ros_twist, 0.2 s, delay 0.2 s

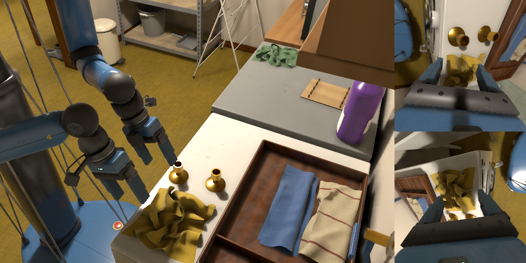R 418 -69 959, 42 0 -91, -91 0 -42, 80. L 419 64 959, 42 0 -91, 91 0 42, 80. Base. Camera 786 -432 1610, -34 66 -67, 89 46 0

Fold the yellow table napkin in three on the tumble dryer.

right_twist: {linear: {x: 0.000, y: 0.000, z: 0.000}, angular: {x: 0.00, y: 0.00, z: 0.00}}
right_gripper: {position: 0.080}
left_twist: {linear: {x: 0.000, y: 0.000, z: 0.000}, angular: {x: 0.00, y: 0.00, z: 0.00}}
left_gripper: {position: 0.080}
cmd_vel: {linear: {x: -0.006, y: -0.040}, angular: {z: 0.01}}
